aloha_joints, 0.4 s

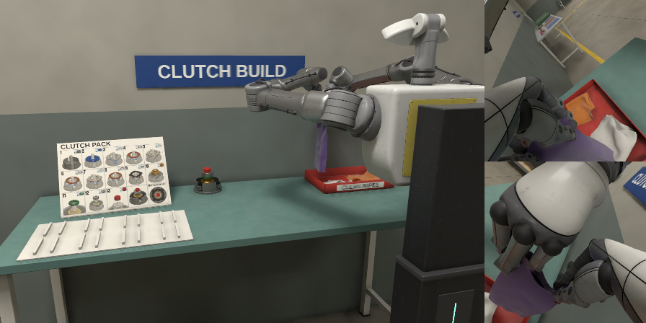R joints 104 34 -114 51 -15 59 101, 746 1 310, 7 0 -100, 0 100 0, 0, tips 17 41 136, 27 57 137, 7 55 137, -11 47 60. L joints 83 44 -59 97 102 -66 -22, 653 2 311, 7 0 -100, -1 100 0, 0, tips 17 -43 136, 26 -56 136, 8 -56 137, -11 -47 60. Torso joints 809. Base. Camera -910 776 564, 94 -23 -25, -23 -97 0
[1.454, 0.765, -1.027, 1.690, 1.789, -1.156, -0.381, 0.00, 0.017, -0.043, 0.136, 0.026, -0.056, 0.136, 0.008, -0.056, 0.137, -0.011, -0.047, 0.060, 1.820, 0.592, -1.984, 0.891, -0.270, 1.030, 1.768, 0.00, 0.017, 0.041, 0.136, 0.027, 0.057, 0.137, 0.007, 0.055, 0.137, -0.011, 0.047, 0.060, 0.809, 0.000, 0.000, 0.000]

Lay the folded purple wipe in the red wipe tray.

[1.413, 0.747, -1.048, 1.701, 1.744, -1.122, -0.380, 0.00, 0.019, -0.060, 0.130, 0.024, -0.047, 0.133, 0.006, -0.046, 0.132, -0.011, -0.047, 0.060, 1.779, 0.599, -1.979, 0.919, -0.285, 0.987, 1.746, 0.00, 0.019, 0.060, 0.130, 0.024, 0.048, 0.134, 0.006, 0.047, 0.132, -0.011, 0.047, 0.060, 0.809, 0.000, 0.000, 0.000]
